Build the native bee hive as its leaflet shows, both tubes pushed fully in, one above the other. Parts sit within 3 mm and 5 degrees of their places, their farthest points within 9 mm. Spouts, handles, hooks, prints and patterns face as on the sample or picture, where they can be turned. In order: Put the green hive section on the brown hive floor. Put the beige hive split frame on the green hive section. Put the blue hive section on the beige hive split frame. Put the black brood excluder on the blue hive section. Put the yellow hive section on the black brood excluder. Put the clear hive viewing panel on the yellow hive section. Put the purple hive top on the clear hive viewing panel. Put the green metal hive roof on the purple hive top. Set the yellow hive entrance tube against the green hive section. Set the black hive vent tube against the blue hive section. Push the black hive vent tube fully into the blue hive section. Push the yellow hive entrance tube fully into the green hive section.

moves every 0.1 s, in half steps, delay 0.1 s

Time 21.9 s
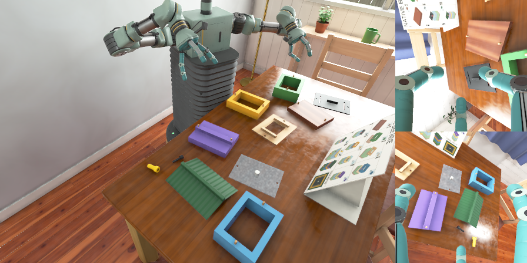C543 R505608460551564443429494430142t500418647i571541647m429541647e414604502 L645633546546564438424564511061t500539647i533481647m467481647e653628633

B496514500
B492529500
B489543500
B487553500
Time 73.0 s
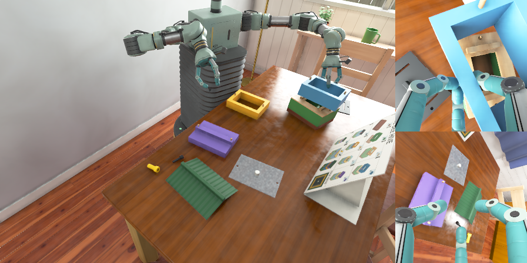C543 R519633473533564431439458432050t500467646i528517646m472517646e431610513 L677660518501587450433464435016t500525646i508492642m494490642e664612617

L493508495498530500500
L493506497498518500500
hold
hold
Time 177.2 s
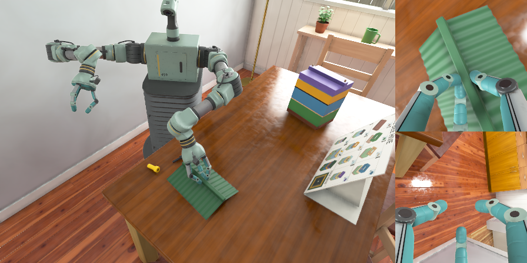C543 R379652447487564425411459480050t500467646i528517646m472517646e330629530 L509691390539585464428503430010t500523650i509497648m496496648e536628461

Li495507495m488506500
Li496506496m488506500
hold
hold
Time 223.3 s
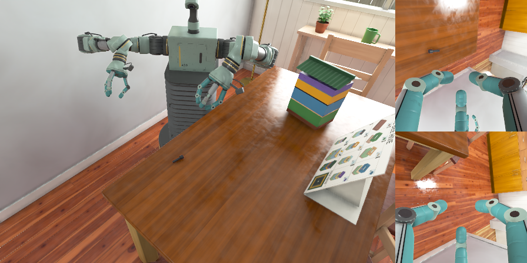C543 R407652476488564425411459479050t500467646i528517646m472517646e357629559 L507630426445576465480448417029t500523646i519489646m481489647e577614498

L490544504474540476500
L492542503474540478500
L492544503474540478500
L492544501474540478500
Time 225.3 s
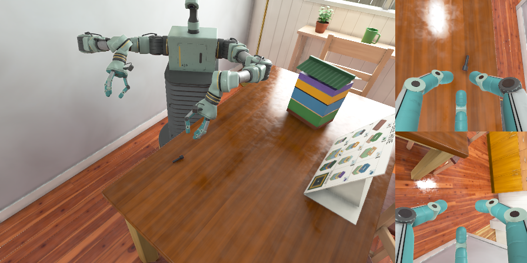C543 R406652476488564425411459479050t500467646i528517646m472517646e357629559 L499666426457585470411466530029t500523646i520489646m481489647e572626494

L490542504481544481500
L490544502481544481500
L490542502481544481500
L490542500481544481500
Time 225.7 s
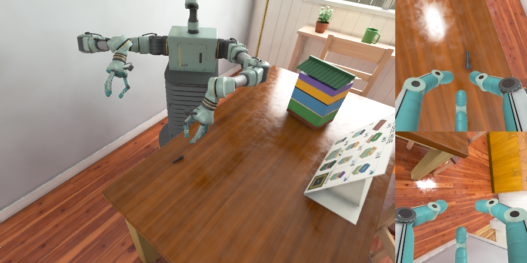C543 R406652476488564425411459479050t500467646i528517646m472517646e357629559 L497674426459587471418480554029t500523646i520489646m481489647e570629493

L490544500482546479500
L490544500483546480500
L489544498483544480500
L488546498485536484500
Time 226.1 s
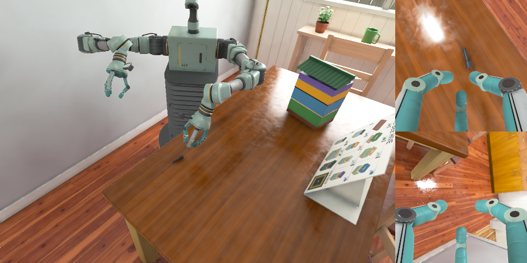C543 R406652476488564425411459479050t500467646i528517646m472517646e357629559 L495681425462588473433494574029t500523646i520489646m481489647e567632492

L487544496488528488500
L491532497
hold
hold
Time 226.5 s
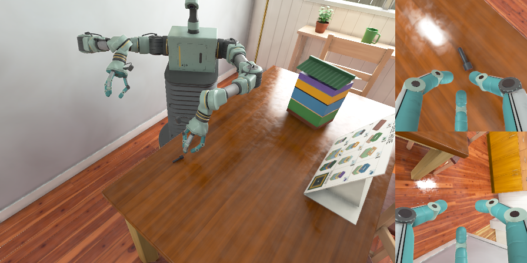C543 R406652476488564425411459479050t500467646i528517646m472517646e357629559 L493687424464589473443502582029t500523646i520489646m481489647e564634491

hold
hold
Lt500513500i494503501m506503501
hold
Lt500512500i494503501m506503501
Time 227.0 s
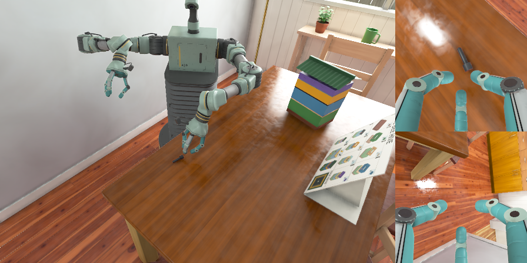C543 R407652476488564425411459479050t500467646i528517646m472517646e357629559 L493687424464589473443502582031t500532647i516491647m484491648e564634491

Li494503501m507504500
Li493504500m508505499
Lt500501500i493504499
hold
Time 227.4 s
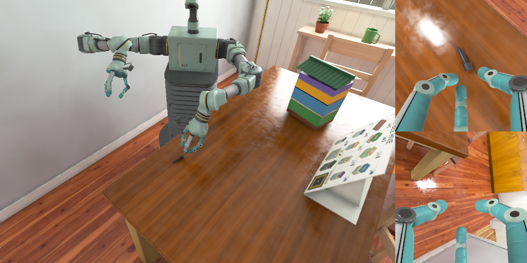C543 R406652476488564425411459479050t500467646i528517646m472517646e357629559 L493687424464589473443502582021t500537647i508495647m492496647e564634491

hold
hold
L495514497500504500500
L489530492500508500500
L482546489500508500500
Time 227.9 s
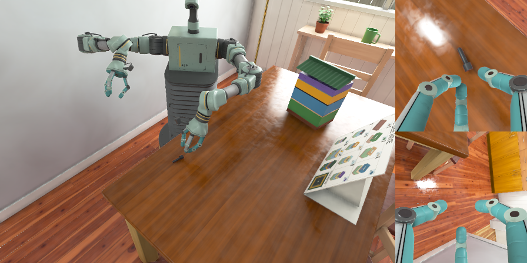C543 R407652476488564425411459479050t500467646i528517646m472517646e357629559 L493688424463589473444502583020t500537647i507496647m493496647e563636491

L480552487498506500500
L482546491498504500500
L489538494
L493522497
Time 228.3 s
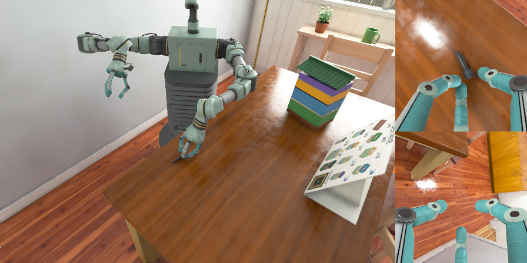C543 R406652476488565425411459479050t500467646i528517646m472517646e357629559 L489697422463589474446502584020t500537647i507496647m493496647e558641490

hold
hold
Lm500499499
Lm499498499
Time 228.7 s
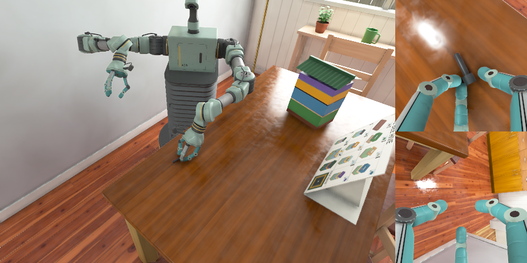C543 R407652476488564425411458479050t500467646i528517646m472517646e357629559 L489699421462589474447502585020t500537647i508496647m494497647e557642490

hold
Lm498498500
Lt500490500m500500501
Lt500491502m500500502
Lt500492502m502502501
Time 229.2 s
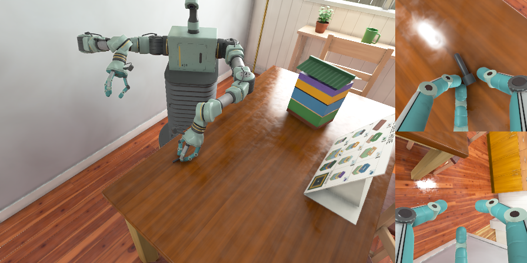C543 R406652476488564425411459479050t500467646i528517646m472517646e357629558 L489699421462589474447502585016t500531647i508496647m493496646e557642490

Lt500496501m502502501
hold
Lm500501500
Lm499499499
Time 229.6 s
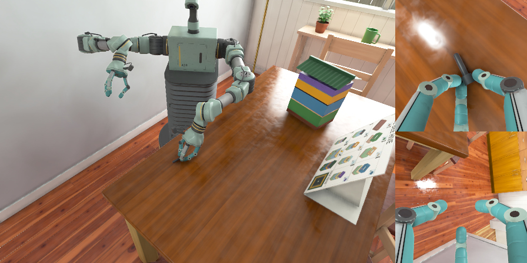C543 R406652476488564425411459479050t500467646i528517646m472517646e357629558 L489698421462589474447502585013t500528648i508496647m494497647e557642490

Lm497498499
Lm499499499
Lt500499500
hold
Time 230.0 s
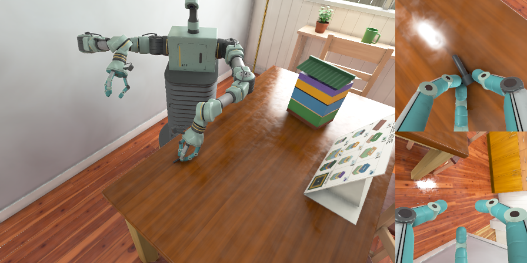C543 R406652476488564425411459479050t500467646i528517646m472517646e357629558 L489698421462589474447502585015t500528648i507496647m492496646e557642490

hold
Lt500487498
Lt500487498
Lt500489499m501501500
Li499503498m502503500
Li499505497m503506500
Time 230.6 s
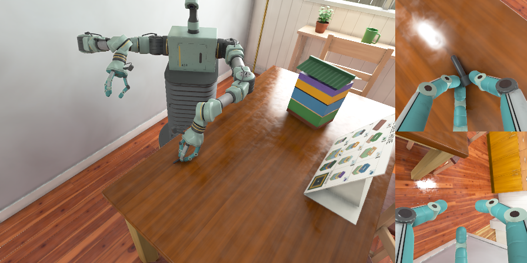C543 R406652476488564425411459479050t500467646i528517646m472517646e357629558 L488698422462589474447502585012t500522649i507494647m492493647e557642490

Li499508496m503509499
Li498509496m503511498
Li497510496m502512496
Li495509497m501512495
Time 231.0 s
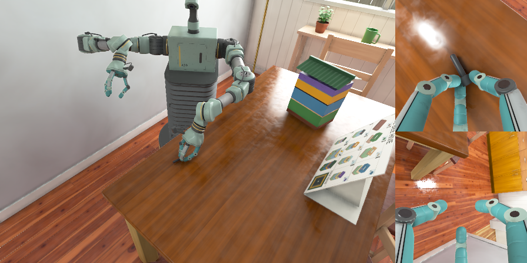C543 R407652476488564425411458479050t500467646i528517646m472517646e357629558 L489698421462589474447502585011t500523650i508496646m494495648e557642490

hold
hold
hold
L501492504
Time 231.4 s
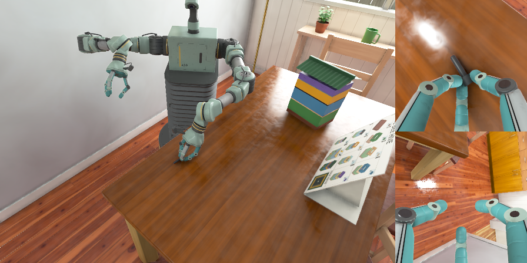C543 R407652476488564425411459479050t500467646i528517646m472517646e357629558 L489698421462589474447502584011t500524650i507498646m492497647e557642490

L499478504500500500500
L501458504502496502500
L500438502503490504500
L502434502507478507500
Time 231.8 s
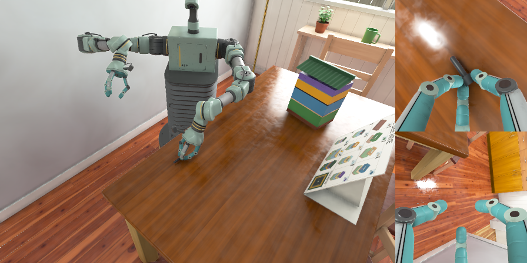C543 R406652476488565425411459479050t500467646i528517646m472517646e357629559 L488695421462589474446501584011t500526651i506498646m491499647e557639490

L503436504510468513500
L503444504515460516500
L503448504515456518500
L503450504515454518500
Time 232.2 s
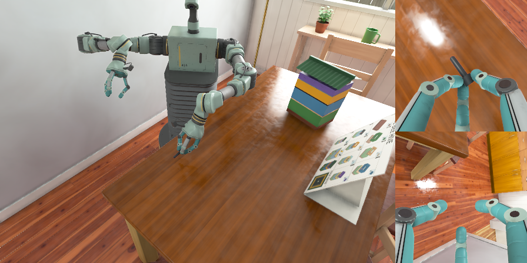C543 R406652476488564425411459479050t500467646i528517646m472517646e357629559 L489684421461588473430491571011t500526651i506498646m491499647e559634490

L503450504515454518500
L502448502517454518500
L502450502517454518500
L500450502517454518500
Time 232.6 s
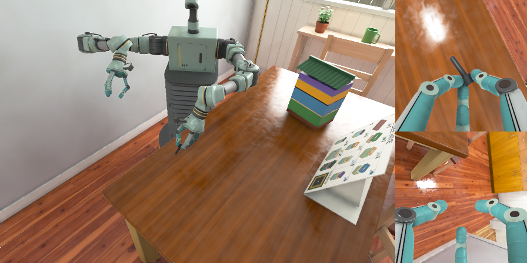C543 R407652476488564425411459479050t500467646i528517646m472517646e357629559 L489677421460587470416478550011t500526651i506498646m491499647e560631491

L501450504517454518500
L503450504517456520500
L503450504517456520500
L503450504515456520500
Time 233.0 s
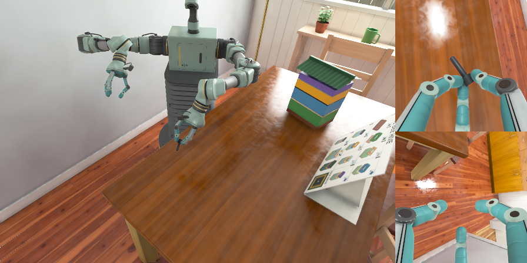C543 R406652476488564425411459479050t500467646i528517646m472517646e357629559 L489670421459586469410467529011t500526651i506498646m491499647e561627491

L503450504517456520500
L503450504517456520500
L502450502517456520500
L502450502517456520500
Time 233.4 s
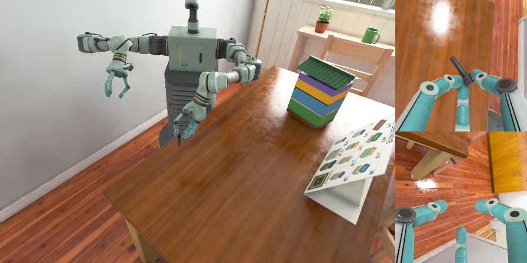C543 R407652476488564425411459479050t500467646i528517646m472517646e357629559 L489663421458584467410456503011t500526651i506498646m491499647e561624492

L503450504518456521500
L503450504518456521500
L503450504518456521500
L502450502518456521500
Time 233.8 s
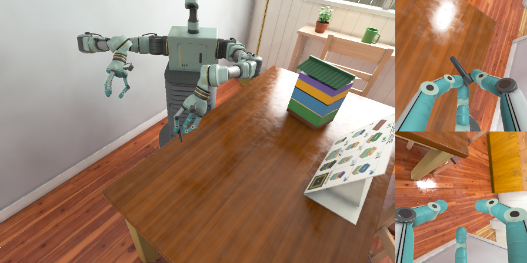C543 R406652476488564425411459479050t500467646i528517646m472517646e357629559 L489655421457583464418447477011t500526651i506498646m491499647e562620493

L503450504518456521500
L503450504518458521500
L503448504518458523500
L503450504520458523500
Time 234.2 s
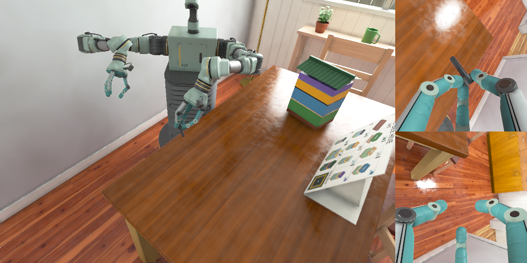C543 R406652476488564425411459479050t500467646i528517646m472517646e357629559 L489647421456581462433442453011t500526651i506498646m491499647e562617494

L503450504520458523500e488490502
L501452504520458523500
L502452502518460521500
L502456502515466520500
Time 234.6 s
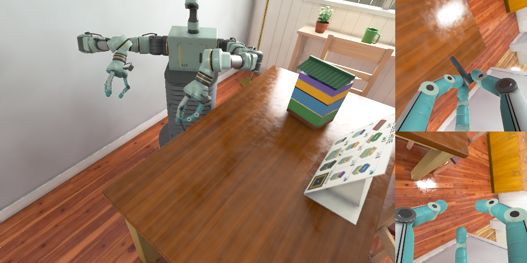C543 R406652476488564425411459479050t500467646i528517646m472517646e357629559 L489640421455580460454441434011t500526651i506498646m491499647e561615494

L503460504513472516500
L503474504
hold
hold
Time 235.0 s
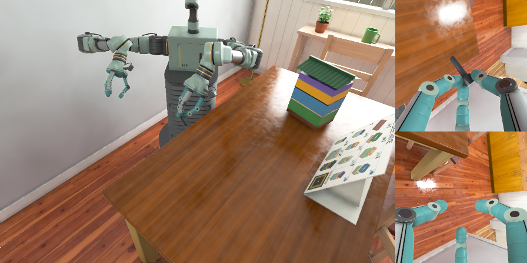C543 R406652476488564425411459479050t500467646i528517646m472517646e357629559 L489635421454579459469443424011t500526651i506498646m491499647e560613495

hold
hold
B499501504
B495506517
B489512535
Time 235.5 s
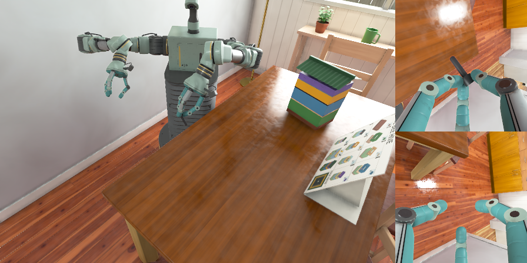C543 R407652475488565424412459478050t500467646i528517646m472517646e359629557 L490635421454579459470443424011t500526651i506498646m491499647e562613496

B483517552
B479520562
B478522567
B479521564
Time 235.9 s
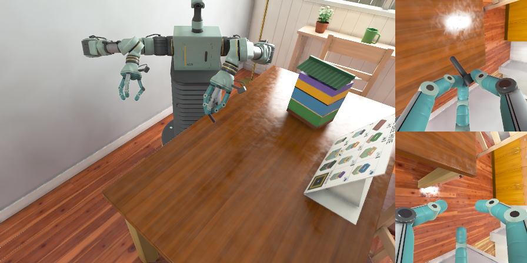C543 R435652470500564423416458465050t500467646i528517646m472517646e375628541 L525634429461579452482443420011t500526651i506498646m491499647e587613516

B482517555
B487513540
B493507522
B497504512
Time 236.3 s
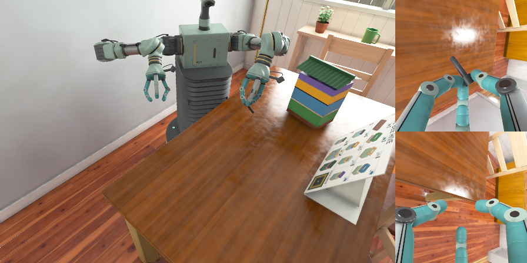C543 R461652469511564424422458454050t500467646i528517646m472517646e389629532 L556634442468579447494442418011t500526651i506498646m491499647e601613533

B497507519
L498496500500498500500 B493515536
B489522552
L516492514 B486527562
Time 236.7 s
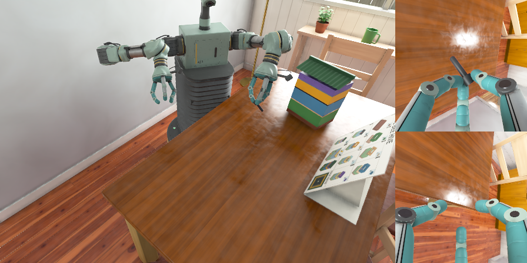C543 R478653468518565426426459446050t500467646i528517646m472517646e401628525 L574635449474579445502443418011t500526651i506498646m491499647e613613546

B486528566
B487527563
B489522554
B492516539
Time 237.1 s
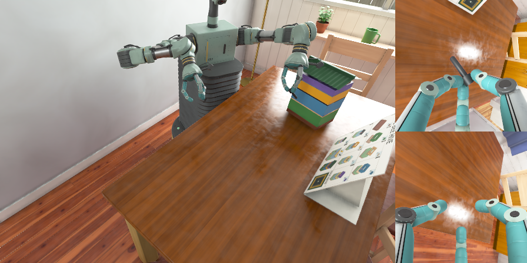C543 R514652474531564430437458434050t500467646i528517646m472517646e427629515 L613634473484578440517442420011t500526651i506498646m491499647e632613573

B496508520
hold
hold
hold
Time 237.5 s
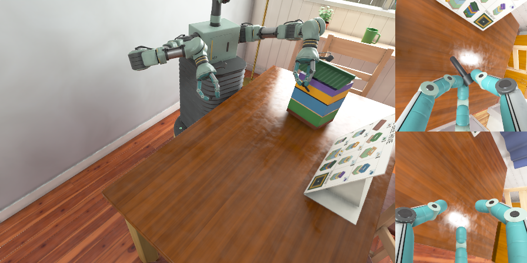C543 R520652475533564431440458432050t500467646i528517646m472517646e432629514 L619634478486579440520443421011t500526651i506498646m491499647e634613579

hold
hold
hold
hold
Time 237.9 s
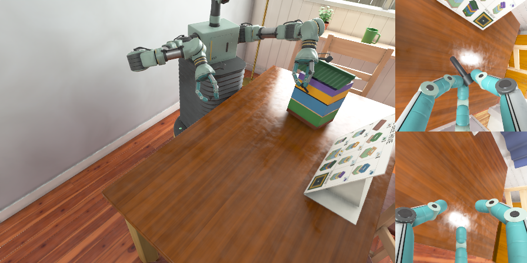C543 R520652475533564431440458432050t500467646i528517646m472517646e432629514 L619634477486579440520443420011t500526651i506498646m491499647e634613579

hold
hold
hold
hold
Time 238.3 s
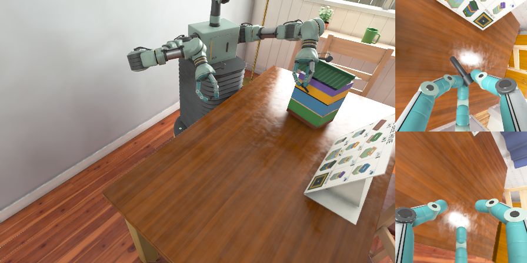C543 R520652475533564431440459432050t500467646i528517646m472517646e432629514 L618634477486579440520443420011t500526651i506498646m491499647e634613579

L505480517501494506500
L509464531500486510500
L515444544501476518500
L519434554502468524500
L519430558503464530500
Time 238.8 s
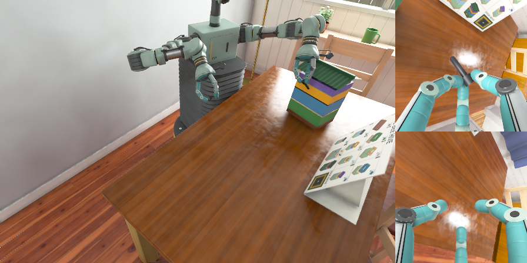C543 R520652475533564431440459432050t500467646i528517646m472517646e432629514 L620628482486578439532445423011t500526651i506498646m491499647e637610583

L520428560503460532500
L524430559503460532500
L526430561503460532500
L532434564503460532500
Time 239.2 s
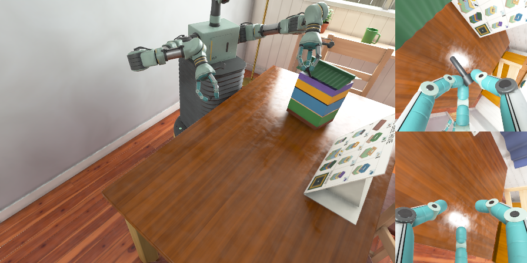C543 R520652475533564431440459432050t500467646i528517646m472517646e432629514 L623618490487577437554453431011t500526651i506498646m491499647e641605590

L537438565503462532500
L543442566503462532500
L547446565503462532500
L553452564503462534500
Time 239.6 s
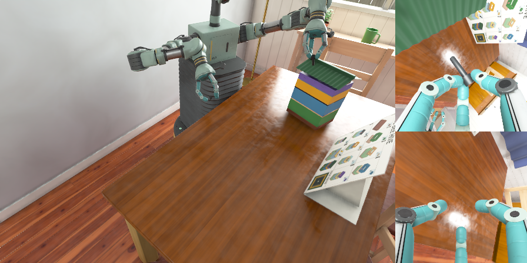C543 R520652475533564431440459432050t500467646i528517646m472517646e432629514 L630608501487575435577467446011t500526651i506498646m491499647e645601598

L557458564501462534500
L561466563501462534500
L565470563501462534500
L569476562503462534500
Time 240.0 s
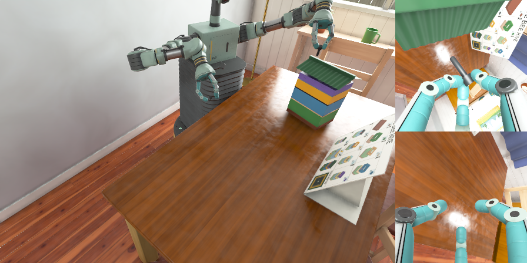C543 R520652475533564431440459432050t500467646i528517646m472517646e432629514 L638602509487574434590481461011t500526651i506498646m491499647e650601606

L570480560503462534500
L574488557503462534500
L576492557503462534500
L576496555501462534500
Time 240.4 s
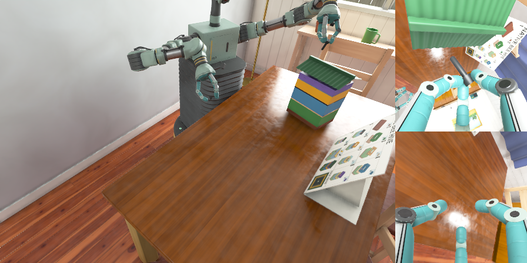C543 R520652475533564431440459432050t500467646i528517646m472517646e432629514 L649600518487572432598500481011t500526651i506498646m491499647e654602614

L576498555501462534500
L578502554502464536500
L577506552502464536500
L579514548502464536500
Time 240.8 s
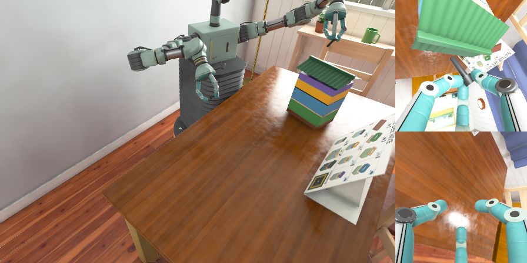C543 R520652475533564431440458432050t500467646i528517646m472517646e432629514 L662599527487570430598519501011t500526651i506498646m491499647e657604620

L576522546504464536500
L573532541504464536500
L571540537502464536500
L566552530502464536500
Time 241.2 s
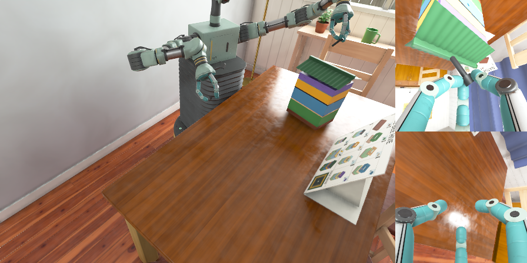C543 R520652475533564431440458432050t500467646i528517646m472517646e432629514 L674603533487569429590538521011t500526651i506498646m491499647e660609626

L560562523502464536500
L551572514502464536500
L541578506502466536500
L532582499502466536500
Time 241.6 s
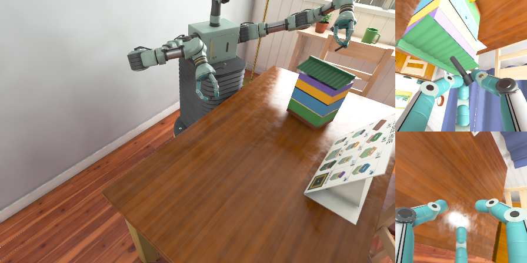C543 R520652475533564431440458432050t500467646i528517646m472517646e432629514 L684614537488567427575555538011t500526651i506498646m491499647e664617630

L525584494502466538500
L518586489502466538500
L516586485502466538500
L514586484502466538500
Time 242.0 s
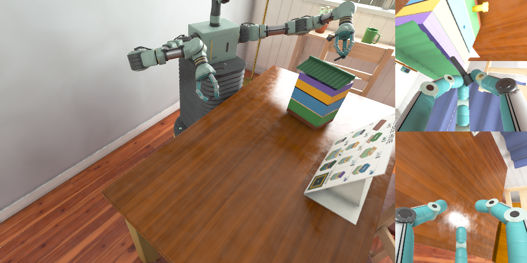C543 R520652475533564431440458432050t500467646i528517646m472517646e432629514 L688627535488566425554568551011t500526651i506498646m491499647e666627632

L511588482502466538500
L511588482502466538500
L509588482502468538500
L509586482500468538500
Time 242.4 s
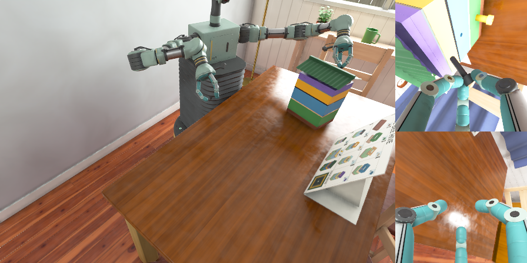C543 R520652475533564431440458432050t500467646i528517646m472517646e432629514 L690642532488564424528575559011t500526651i506498646m491499647e668636633

L509588482500468538500
L505588479500468538500
L500586476502470538500
L485572470501474532500
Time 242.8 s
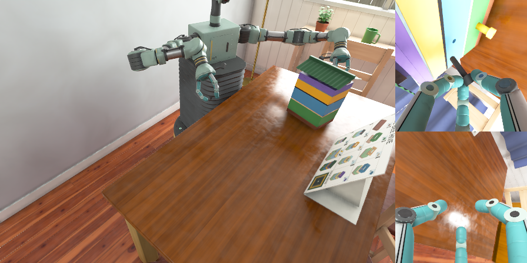C543 R520652475533564431440458432050t500467646i528517646m472517646e432629514 L692656529488562422501578562011t500526651i506498646m491499647e668644633

L475556468502480524500
L474534474500488514500
hold
hold
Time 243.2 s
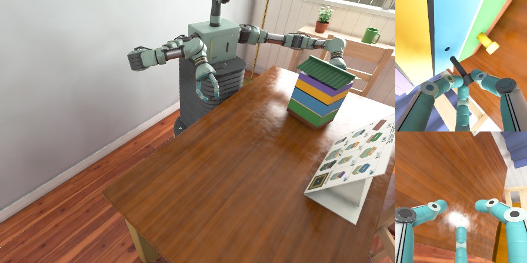C543 R520652475533564431440458432050t500467646i528517646m472517646e432629514 L689665524488561422484577562011t500526651i506498646m491499647e667649632

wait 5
L496498501
hold
hold
L498496500
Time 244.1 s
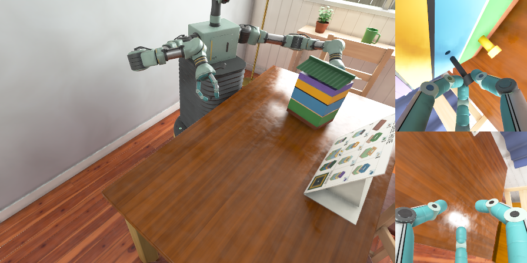C543 R520652475533564431440458432050t500467646i528517646m472517646e432629514 L688666523488561421483577562011t500526651i506498646m491499647e667649631

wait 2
L494496499500500502500
L487496496
L483496493
L483496493
